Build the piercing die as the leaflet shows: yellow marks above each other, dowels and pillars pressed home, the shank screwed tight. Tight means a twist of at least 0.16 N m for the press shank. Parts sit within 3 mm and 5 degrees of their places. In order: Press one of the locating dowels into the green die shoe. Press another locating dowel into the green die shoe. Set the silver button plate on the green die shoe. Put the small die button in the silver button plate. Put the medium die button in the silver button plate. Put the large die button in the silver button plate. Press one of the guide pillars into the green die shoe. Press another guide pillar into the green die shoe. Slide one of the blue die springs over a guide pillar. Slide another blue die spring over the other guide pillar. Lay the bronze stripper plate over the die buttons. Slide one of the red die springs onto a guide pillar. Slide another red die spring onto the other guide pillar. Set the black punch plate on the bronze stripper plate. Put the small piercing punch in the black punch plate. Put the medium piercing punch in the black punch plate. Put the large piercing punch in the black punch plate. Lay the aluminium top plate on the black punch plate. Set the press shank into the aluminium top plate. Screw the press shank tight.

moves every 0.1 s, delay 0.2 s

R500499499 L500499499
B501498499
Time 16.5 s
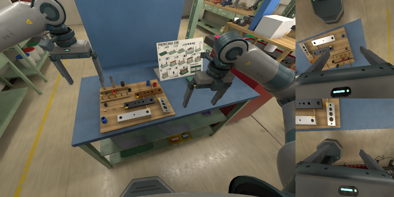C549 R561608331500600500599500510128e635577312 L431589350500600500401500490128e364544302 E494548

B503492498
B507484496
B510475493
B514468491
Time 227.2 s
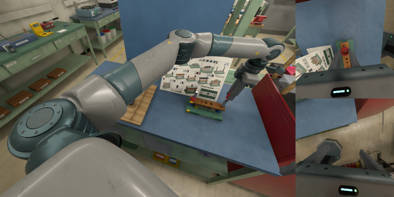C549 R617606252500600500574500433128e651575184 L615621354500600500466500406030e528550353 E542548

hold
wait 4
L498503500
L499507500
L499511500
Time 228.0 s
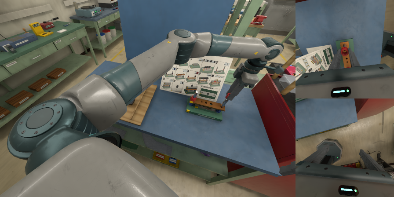C549 R617606252500600500574500433128e651575184 L614621355500600500466500406030e528550353 E542548

L499514500
L498523500
L498532500
L498539500
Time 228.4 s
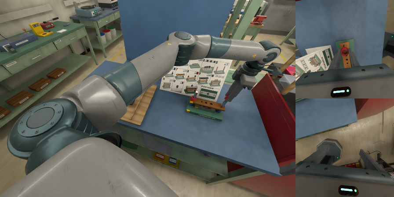C549 R617606252500600500574500433128e651575184 L614625355500600500466500406030e529552353 E542548

L498540500
L498534499
L498524500
L498514499
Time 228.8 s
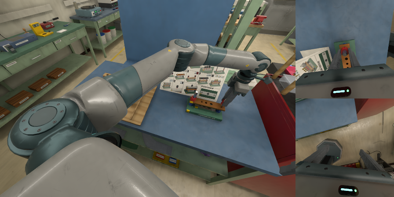C549 R617606252500600500574500433128e651575184 L614637355500600500466500406030e529559352 E542548

hold
hold
hold
L498500500500500500536
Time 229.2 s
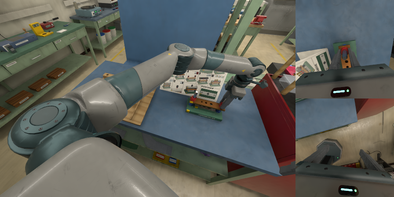C549 R617606252500600500574500433128e651575184 L614641355500600500466500406030e529561352 E542548

hold
hold
hold
hold
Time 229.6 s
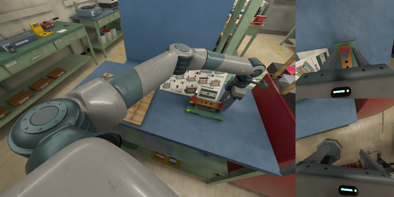C549 R617606252500600500574500433128e651575184 L614641355500600500466500406066e529561352 E542548

hold
L499492500
L498484500
L497470500
L493459500
L486453501e488472510
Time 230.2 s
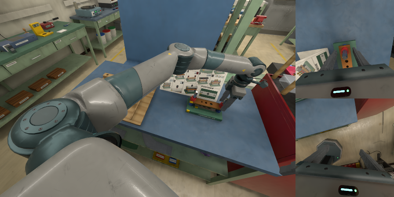C549 R617606252500600500574500433128e651575184 L614639355500600500466500406066e529559352 E542548

L477454503e482470515
L466459506e470474522
L455466507e461479527
L444474509499500500500e449485532
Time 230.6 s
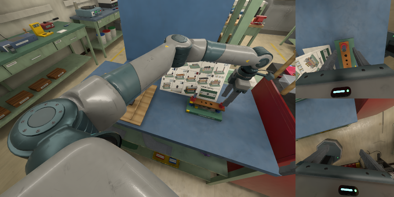C549 R616607252500600500574500433128e651576184 L610627356500600501466501406066e523551357 E542548

L434481510e440488534
L426490511
L422496512499501500500
L421502512
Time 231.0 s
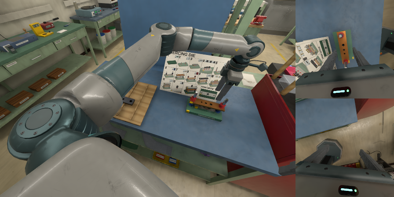C549 R617607252500600500574500433128e651575184 L594619358501600501466501406066e505546368 E542548

L421505512
L421508512
L421509512
L421509512
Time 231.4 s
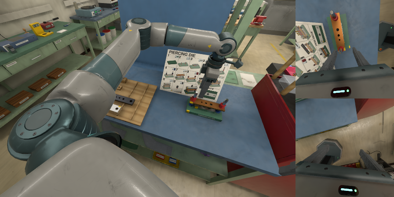C549 R617607252500600500574500433128e652575184 L571619362502600500465501406066e482547376 E542548

L421509512e426504506
L422509512
L422509511499500500500
L422509511
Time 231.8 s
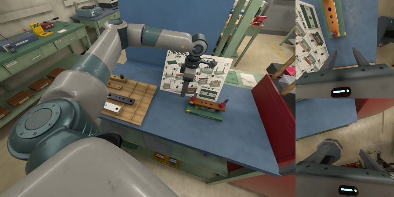C549 R617607252500600500574500433128e652575184 L547622367502600500465501406066e458548379 E542548

L422510511
L422509511
L422509511
L423508511500501500500e426504475
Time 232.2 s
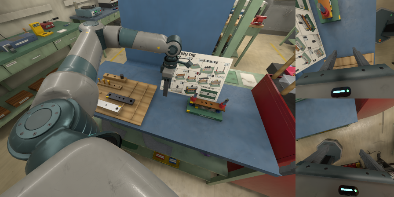C549 R617607252500600500574500433128e652575184 L523625371502600500465500406066e434551376 E542548

L423508511
L423508512
L423509511
L423509511
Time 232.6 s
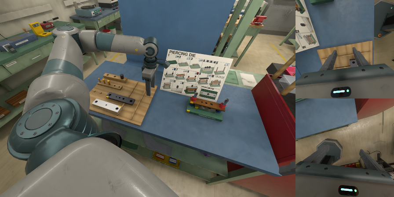C549 R617607252500600500574500433128e652575184 L500627375503600500464500407066e410552368 E542548

L424509511
L426509511
L429511510
L437514509
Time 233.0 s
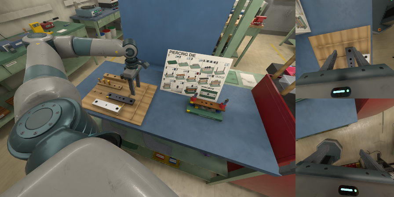C549 R617607252500600500574500433128e652575184 L477631379503600499464500407066e391555355 E542548

L446518508500500500500
L459524505
L471527503
L483525501
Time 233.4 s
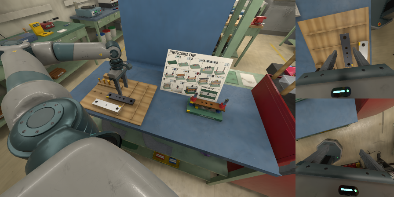C549 R617607252500600500574500433128e653575184 L458635382503600499463500407066e379556344 E542548

L491519500
L496512500
hold
hold
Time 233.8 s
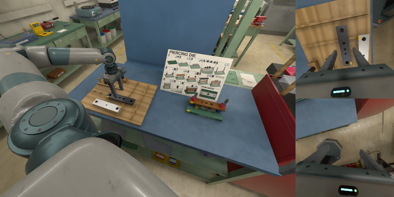C549 R617607252500600500574500433128e652575184 L452643383503600499463500407066e378556342 E542548

hold
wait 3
L501498498
L502498498
hold
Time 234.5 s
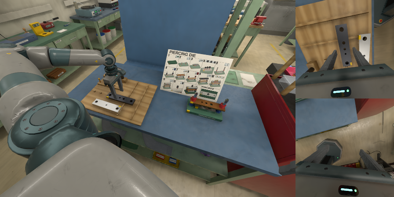C549 R617607252500600500574500433128e652575184 L452644383503600499464500407066e378556342 E542548

L502499498
hold
hold
hold
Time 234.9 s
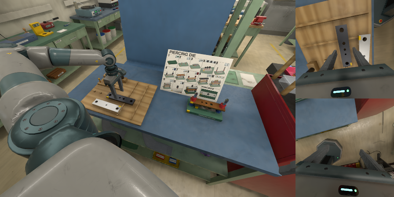C549 R617607252500600500574500433128e652575184 L452644383503600499464500407066e378556343 E542548

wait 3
L500503499
L500508500
L500516500
L500522499
L500526499
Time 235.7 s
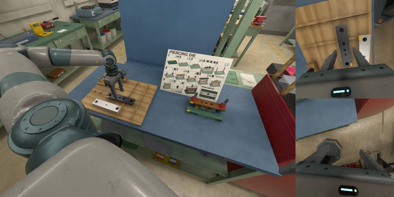C549 R617607252500600500574500433128e652575184 L452646383503600499463500407066e379556343 E542548

L501525499
L500520498
L500514498
L500508499
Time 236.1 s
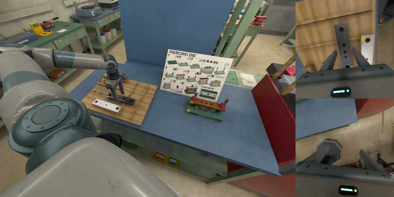C549 R617607252500600500574500433128e652575184 L452654383503600499464500407066e380557345 E542548

hold
hold
L500499499
hold
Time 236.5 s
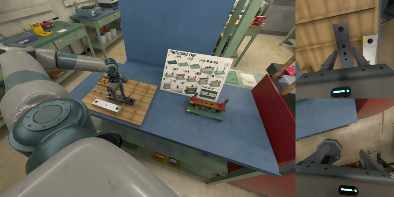C549 R617607252500600500574500433128e652575184 L452657383503600499463500407066e381557346 E542548

hold
L500499499500500500460
L500499499500500500460
L500499499500500500460
L500499499500500500490
L500499499500500500490
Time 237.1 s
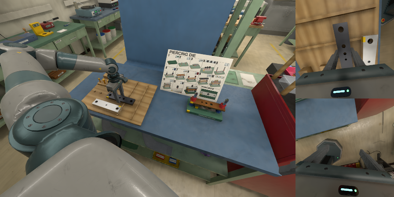C549 R617607252500600500574500433128e652575184 L452657383503600499464500407050e381557346 E542548

L500499499500500500490
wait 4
L500492499
L501484499
L506470498
L512458497
L522450495
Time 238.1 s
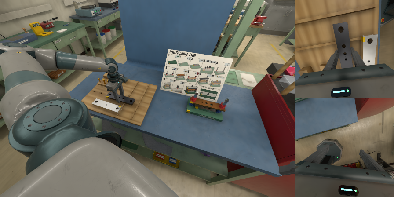C549 R617607252500600500574500433128e653575183 L453654382503600499464500407050e381557345 E542548

L532451494
L546455493
L557462491500500501500
Re500500501 L566468490e547495541
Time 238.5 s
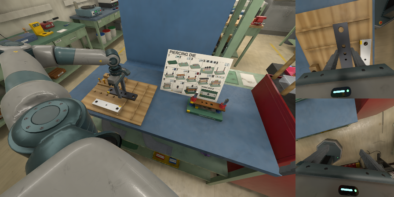C549 R617607252500600500574500433128e653575184 L461641382503600499464500407050e383556348 E542548

L571473488e555493544
L574476488501500500500e560491543
L575478487e565489541
L575479487e568489538
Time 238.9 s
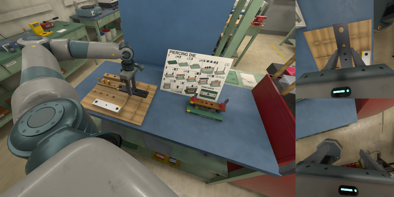C549 R617607252500600500574500433128e652575183 L482633378502600499464499407050e398555360 E542548

L575480488e572490535
L575481488500500500500e573489531
L575481488e577490527
L576481487e579490523
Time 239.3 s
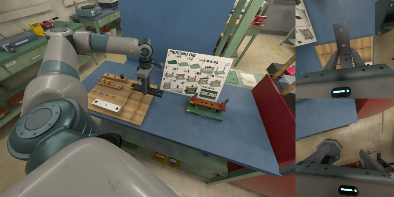C549 R617607252500600500574500433128e652575184 L504628375501600499464500407050e419552371 E542548

Re500502501 L576480487501499500500e578490519
L575481487e580488513
L575481487e577491509
L575480488e578490504
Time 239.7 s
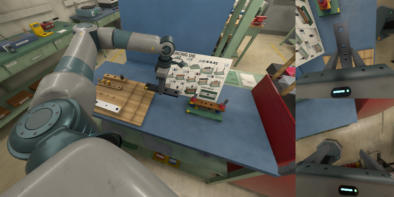C549 R617608252500600500574500433128e652576183 L528624372500600499465499406050e443549378 E542548

L575480487e577490500
L575482487e579490495
L575481488e578490491
L575480488e577492487
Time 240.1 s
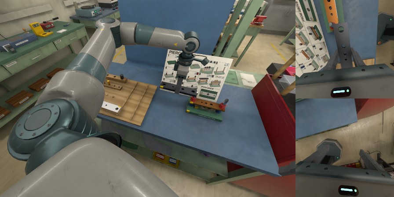C549 R617607252500600500574500433128e652575183 L551619368500600499465499406050e466546378 E542548

L574481488501500500500e575494483
L571484488e575495479
L568488489e571497476
L559496491e560501477
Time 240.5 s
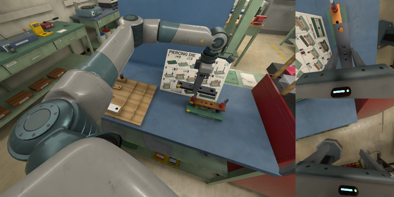C549 R617607252500600500574500433128e651575183 L574615365499600499465499406050e489544374 E542548

L550503492e552505478
L536513494e539511483
L525520496e529515487
L513520498e519514492
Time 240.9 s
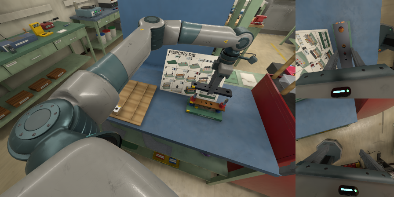C549 R616607252500600500574500433128e651575184 L591616362499600500465499406050e506544367 E542548

L505516500
L500508500
hold
hold
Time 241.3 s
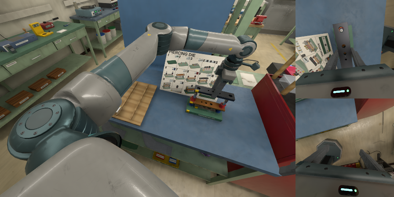C549 R616607252500600500574500433128e651575183 L595622361500600500465500406050e509548365 E542548

hold
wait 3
L497496500
L496495501
hold
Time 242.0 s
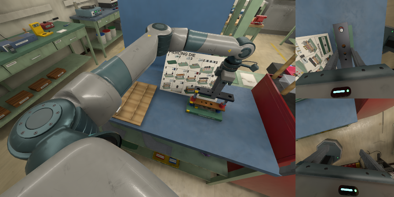C549 R616607252500600500574500433128e651575183 L595623361500600500465500406050e509548366 E542548

L497495500
hold
hold
hold
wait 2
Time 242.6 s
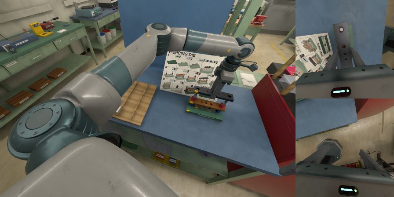C549 R616607252500600500574500433128e651575183 L594623362500600500465500406050e509548366 E542548

L499499499
L499503499
L499507499
L499509500500500499500
L499512500
L498515500
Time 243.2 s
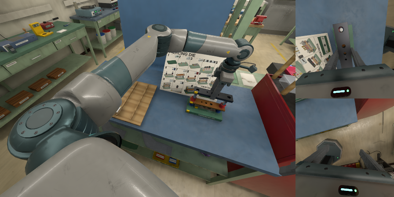C549 R616607252500600500574500433128e651575184 L595626362500600500465500406050e509550366 E542548

L498521499499500498500
L499525499
L499522499499500498500
L499515499
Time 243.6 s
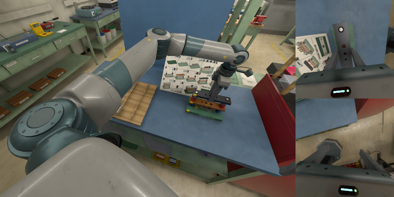C549 R617607252500600500574500433128e651575184 L595633362501600499465500406050e509554366 E542548

hold
hold
hold
hold
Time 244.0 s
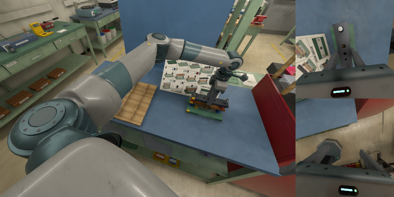C549 R616607252500600500574500433128e651575184 L595637361502600499466500406050e508557366 E542548

hold
L498500500500500499515
L498500500500500499511
hold
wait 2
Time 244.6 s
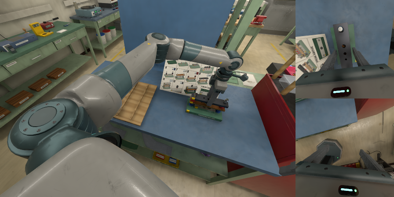C549 R617607252500600500574500433128e652575184 L595637362503600499465500406061e508557367 E542548

hold
hold
hold
L499492499
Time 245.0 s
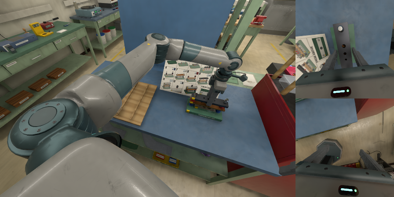C549 R617607252500600500574500433128e651575184 L595638362503600499465500406061e508557367 E542548

L498483500
L495470501
L489460503
L477458507
L464462511500500501500
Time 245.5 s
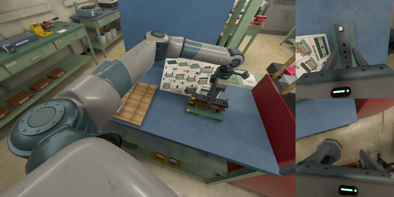C549 R617607252500600500574500433128e651575184 L594631362503600499466500406061e507554368 E542548

L449471516
L437480520
L429490523e436492520
L425496525
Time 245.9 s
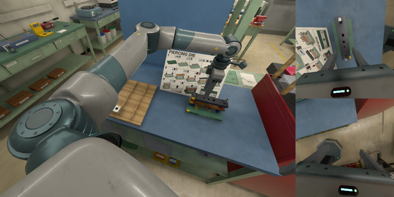C549 R617607252500600500574500433128e651575184 L581621367503600500466501406061e494548373 E542548

L423500525
L423502525
L422503525
L423503525
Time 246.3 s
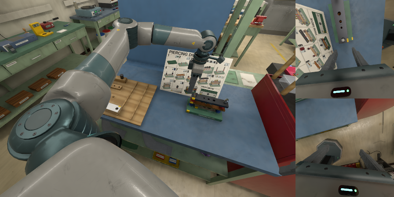C549 R617607252500600500574500433128e652575184 L559620374503600500465501406061e471547378 E542548

L423503525
L423503524500500501500e431502495
L423503524
L423503524
